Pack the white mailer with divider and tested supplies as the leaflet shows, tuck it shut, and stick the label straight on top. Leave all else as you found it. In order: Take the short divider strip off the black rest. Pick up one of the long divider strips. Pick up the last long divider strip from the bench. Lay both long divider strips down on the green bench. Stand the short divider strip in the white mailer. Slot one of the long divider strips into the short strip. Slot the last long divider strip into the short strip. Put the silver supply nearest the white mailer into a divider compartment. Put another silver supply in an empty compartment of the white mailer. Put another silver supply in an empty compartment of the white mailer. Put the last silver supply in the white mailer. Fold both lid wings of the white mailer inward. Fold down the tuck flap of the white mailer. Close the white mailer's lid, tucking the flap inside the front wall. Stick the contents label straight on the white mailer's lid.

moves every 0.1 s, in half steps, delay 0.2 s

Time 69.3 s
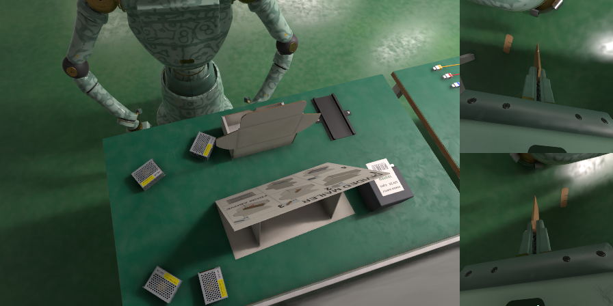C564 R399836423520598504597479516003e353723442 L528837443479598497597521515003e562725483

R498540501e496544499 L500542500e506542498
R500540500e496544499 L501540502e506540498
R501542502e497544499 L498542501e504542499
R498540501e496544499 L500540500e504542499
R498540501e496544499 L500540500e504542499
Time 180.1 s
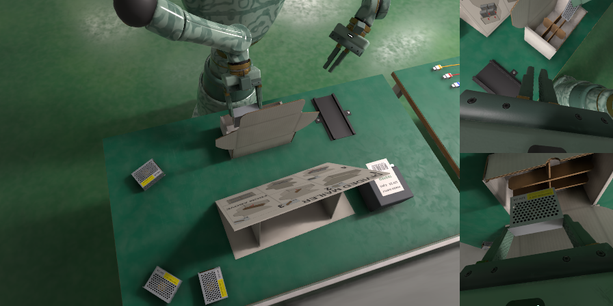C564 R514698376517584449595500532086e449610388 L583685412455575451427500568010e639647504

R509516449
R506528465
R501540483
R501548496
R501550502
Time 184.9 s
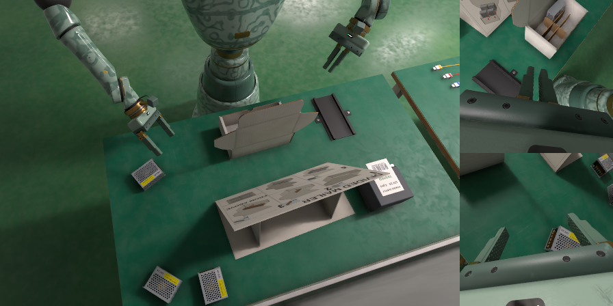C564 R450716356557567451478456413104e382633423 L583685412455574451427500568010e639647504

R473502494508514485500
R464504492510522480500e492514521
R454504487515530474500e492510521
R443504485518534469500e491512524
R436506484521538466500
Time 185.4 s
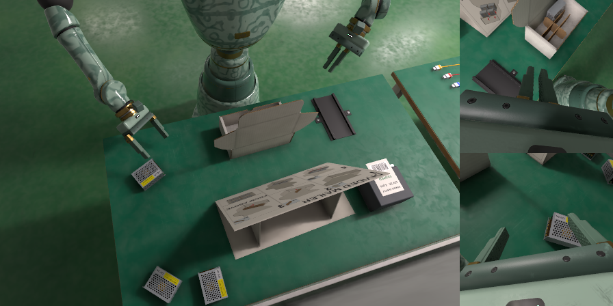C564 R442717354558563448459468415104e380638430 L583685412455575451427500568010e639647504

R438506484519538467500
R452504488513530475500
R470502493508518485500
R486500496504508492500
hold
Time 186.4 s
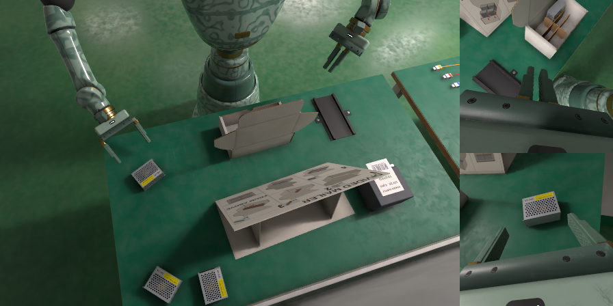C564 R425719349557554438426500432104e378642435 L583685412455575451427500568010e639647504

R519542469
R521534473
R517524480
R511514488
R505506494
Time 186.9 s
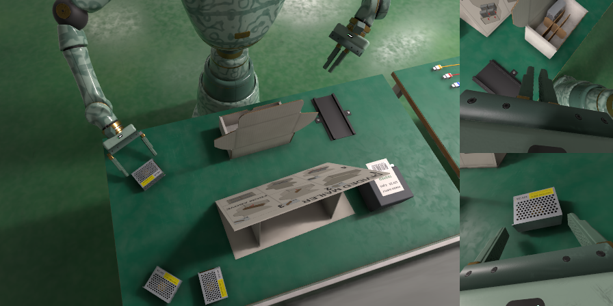C564 R430729342557555439427500431104e385653429 L583685412455575451427500568010e639647504

hold
hold
R499498503500500500466
hold
hold
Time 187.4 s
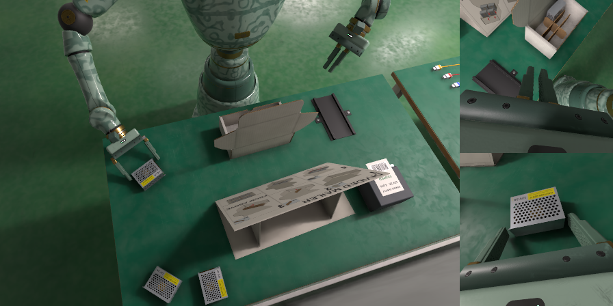C564 R431731340557555439427500432104e387656427 L583685412455575451427500568010e639647504

hold
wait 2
R499488503
R494472506
R490448516497498503500
R494432527494492508500
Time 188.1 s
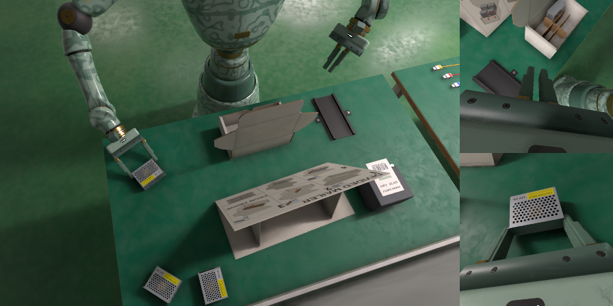C564 R431731340557555439427500432086e386655428 L583685412455575451427500568010e639647504

R514420531490480516500
R536418533484468524500
R544428528483466526500
R545442522484470524500
R543448518486472523500
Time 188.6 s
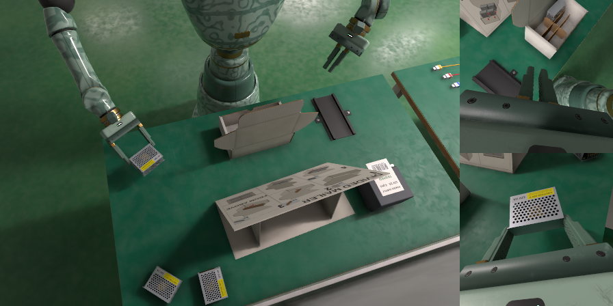C564 R433713347558558443438486423086e379639431 L583685412455575451427500568010e639647504

R546446519484472524500
R548442520483470526500
R551440522484468528500
R556434524481464531500
R562426529476458537500
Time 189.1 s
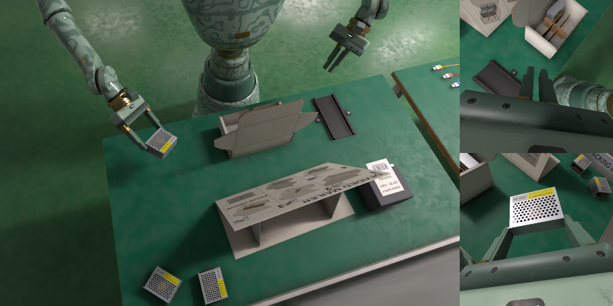C564 R445699353558565451466464413086e377630432 L583685412455575451427500568010e639647504

R573432532475456539500
R582450535475454539500
R591476536475454539500
R598502538475454539500e555512422
R602518539475454539500
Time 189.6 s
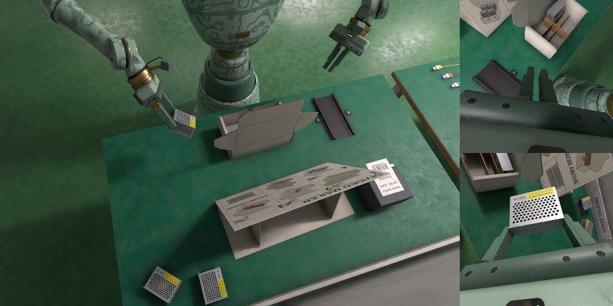C564 R464682361551575458517443419086e380630427 L583685412455575451427500568010e639647504

R603524541477454539500
R604524543477454541500e601506409
R603524541475454541500e619496412
R605522540475454539500e630488421
R605524540477454539500
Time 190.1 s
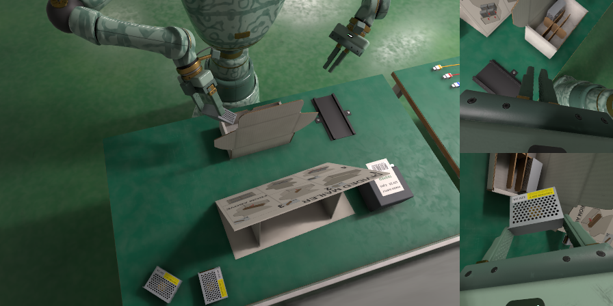C564 R491687371538584460569446451086e400633404 L583685412455575451427500568010e639647504

R604522543477454539500
R606522542477454539500
R603520541477454539500e668456487
R599520540478456536500e668442508
R578514534482464531500e639452521
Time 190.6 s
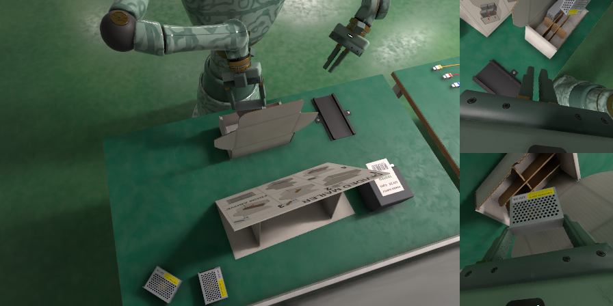C564 R522694381522586454597477502086e449625386 L583685412455575451427500568010e639647504

R554510525488476521500
R530504514493486511500
hold
hold
hold
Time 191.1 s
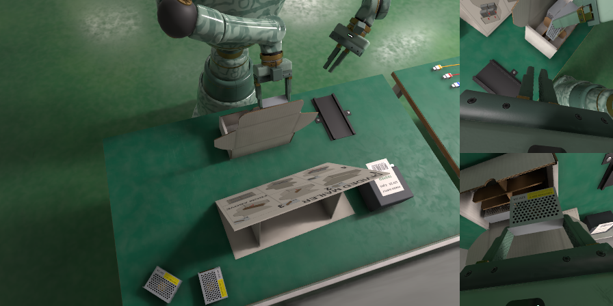C564 R538697386515584448596500527086e471619390 L583685412455575451427500568010e639647504

R500498500
R503498489500498500500
R504500472
R506502452498498501500
R507506437498496501500
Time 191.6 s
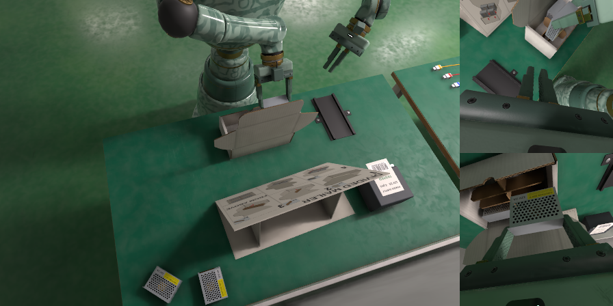C564 R538697385515584448596500528086e471619390 L583685412455574451427500568010e639647504

R507516441
R506528458498498501500
R504540480
R500548494
R498550501
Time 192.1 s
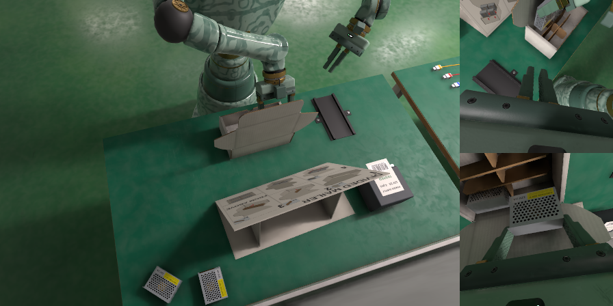C564 R540703371516583447595501531086e469624389 L583685412455575451427500568010e639647504

R499546503
R498540501
R499534503
R501528502
R501524502
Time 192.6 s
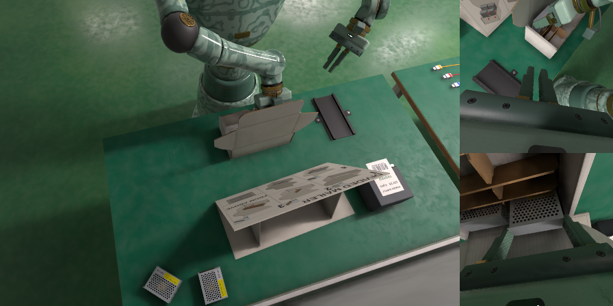C564 R539715370516583447595501531086e471633390 L583685412455575451427500568010e639647504

R501518502
R501508502
R499504503
R498502501
hold
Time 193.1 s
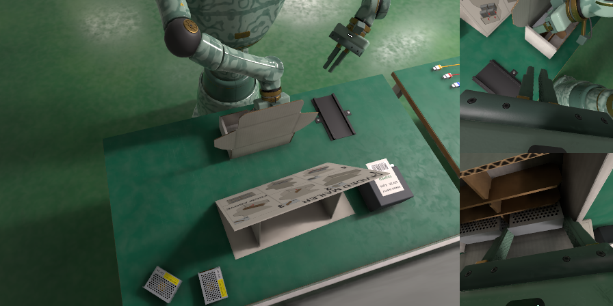C564 R540720370516583447595501531086e472636391 L583685412455575451427500568010e639647504

hold
R500498500500500500500
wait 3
R498500501500500500510
R498500501500500500503
R501498502
R501490502
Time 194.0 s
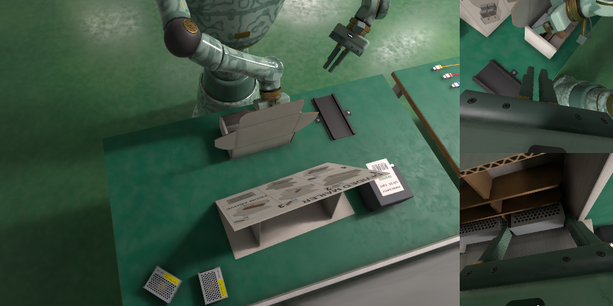C564 R540720370516583447595501531093e471636391 L583685412455575451427500568010e639647504

R499474504501500502500
R494452508
R487436512501504497500
R473434515504516492500
R459442515508530487500
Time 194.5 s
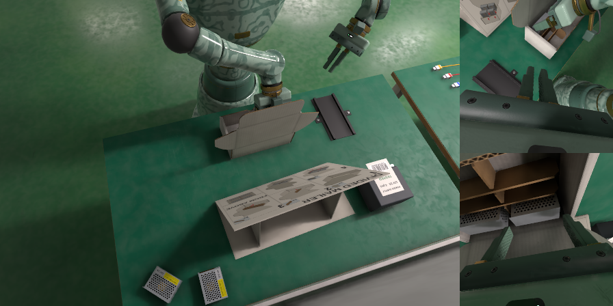C564 R539713372516584448595501531089e471631390 L583685412455574451427500568010e639647504

R441458512512544479500
R427472508517554474500
R420482506518558471500
R418486505518560471500
R419492502518562471500
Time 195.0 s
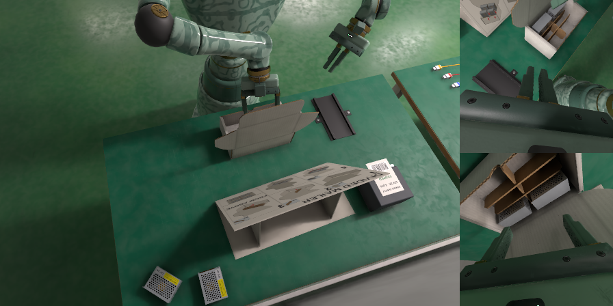C564 R525700375513586451598482494089e457623387 L583685412454574451427500568010e639647504

R421500496518562471500
R420508492518560471500
R421512489518560469500
R421514487516560470500
R422514487516560472500
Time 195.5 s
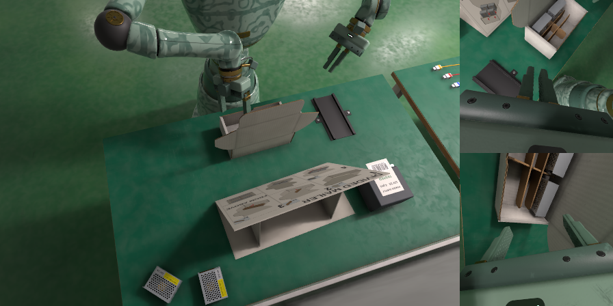C564 R503700376512590458570463439089e432629388 L583685412454574451427500568010e639647504

R422514487518560471500
R422514487518558471500
R421514489518558471500
R423514489516560470500
R422512487516560470500
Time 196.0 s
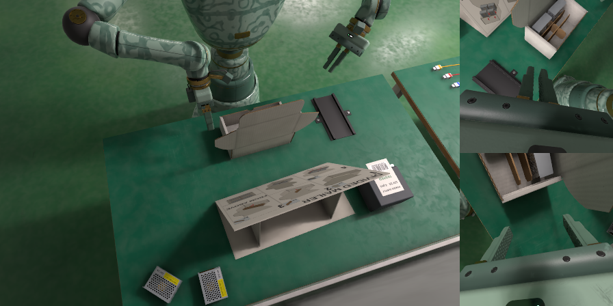C564 R482704373516592465514463408089e407637399 L583685412454574451427500568010e639647504

R422512487518558471500
R422514487518558471500
R425514488516558472500
R427512487516556472500
R436510489513550475500
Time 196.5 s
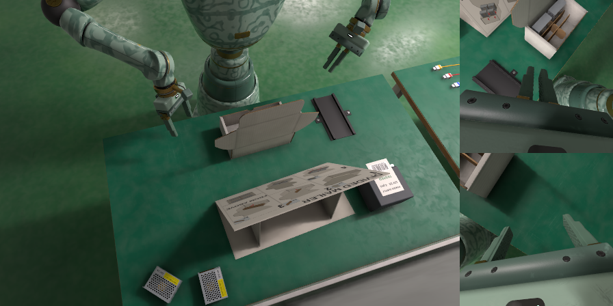C564 R459708369524592469449485416089e386637419 L583685412454574451427500568010e639647504

R453506492509536482500
R474504496507520489500
R489502497503510497500
R498500501
hold
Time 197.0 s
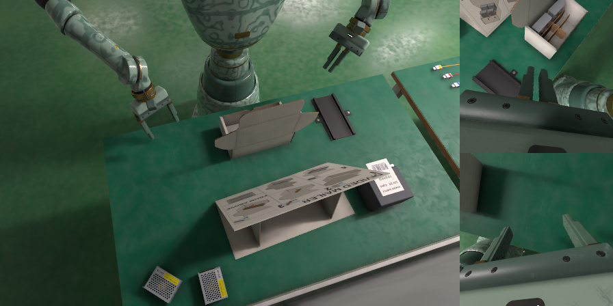C564 R448710368528591468425500434089e381634426 L583685412455575451427500568010e639647504

hold
R501502502 L501502502
R501514502e497524505 L501512502e500512500
R500524500502500499500e497544509 L500522500e502522499
R498522501e495546512 L500520500e501522497
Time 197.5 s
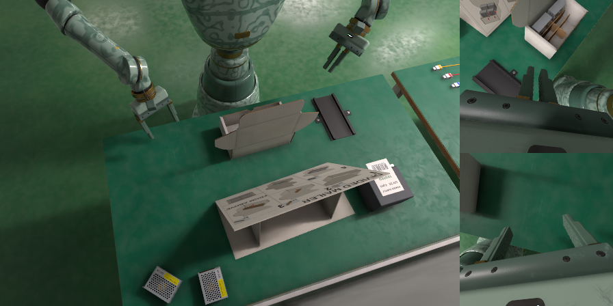C564 R448710368528591468425500434089e381634426 L583685412455574451427500568010e639647504

R497506499499500498500e497530511
hold
hold
R500500500
hold
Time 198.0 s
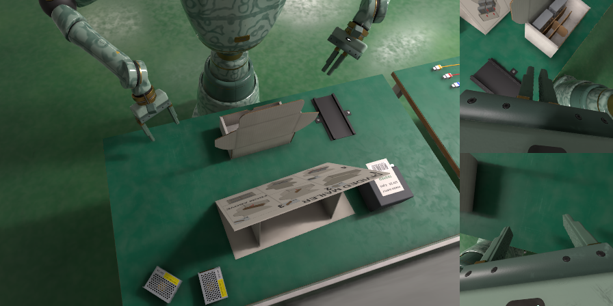C564 R448713368528591469425500434089e380643429 L583688412455574451427500568010e639650504

hold
B503496504
B508489512
B513482520
B518476527
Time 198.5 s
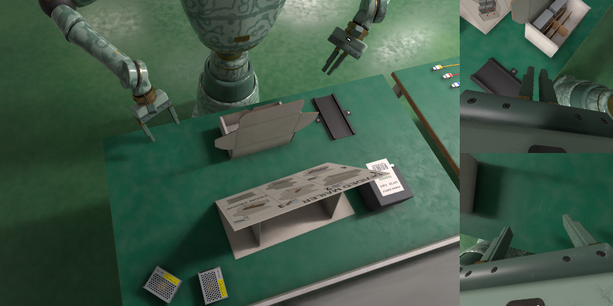C564 R449713367528591469426500433089e380643428 L583689412455574451426500568010e639650504

B523470533
B527465539
B529462542
B530461544
B531460545
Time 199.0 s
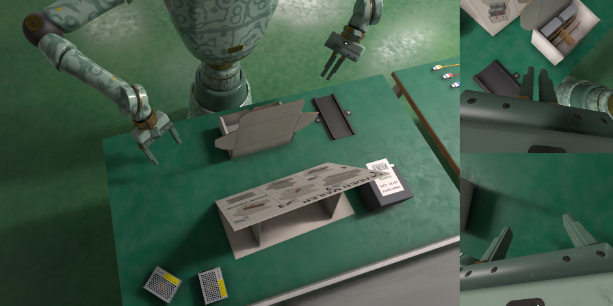C564 R454713345532591472434500425089e378643400 L582689406461574446419500558010e627650504

B531461544
B529463542
B525467537
B521472532
B517478525
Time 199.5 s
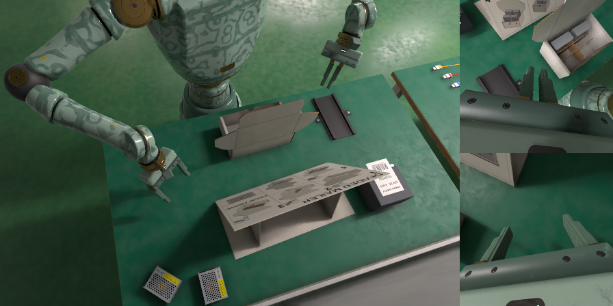C564 R466714314536591479449501414089e382643352 L581689397471575440410500543010e607650502

B512484518
B506491509
hold
hold
hold
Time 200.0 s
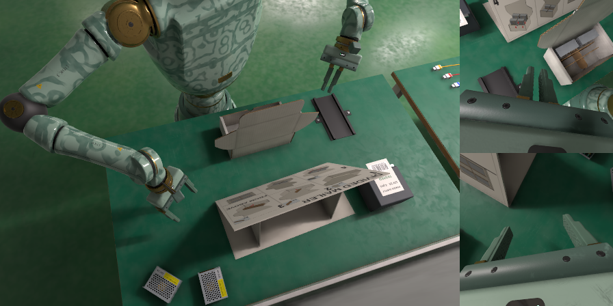C564 R471714305538591481454501411089e385643338 L581689394475575438407500538010e601650500

hold
hold
hold
hold
hold
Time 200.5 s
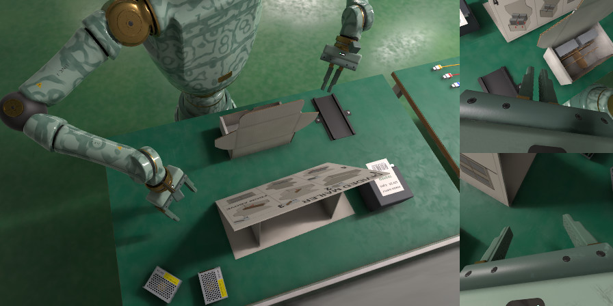C564 R471714305538591481453500411089e385643338 L581689394475575438407500538010e601650500

hold
R495498485
R487498466
R479496440
R472494417500500500496
R467494401
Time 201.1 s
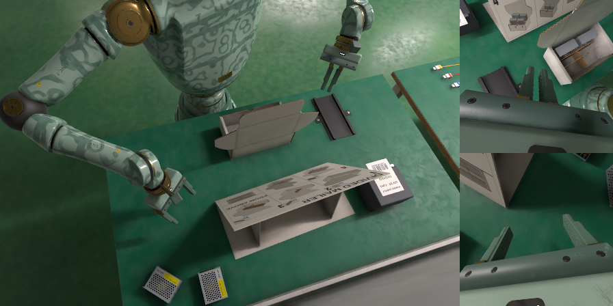C564 R469713300538591481454501411089e385642338 L581689394475574438407500538010e601650500

R466496398
R465494396498502501500
R466494398
R467494401
R469496407
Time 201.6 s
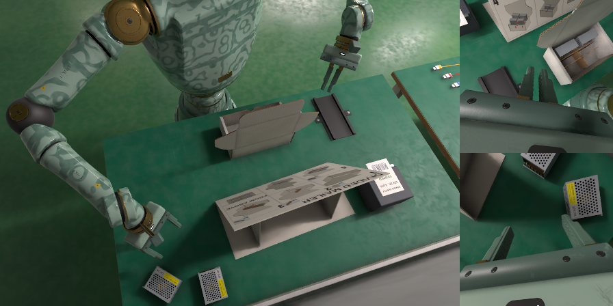C564 R459712273538591481453501412085e392647334 L581689394475575438407500538010e601650500

R478496429
R486498456
R491498480499502503500
hold
hold
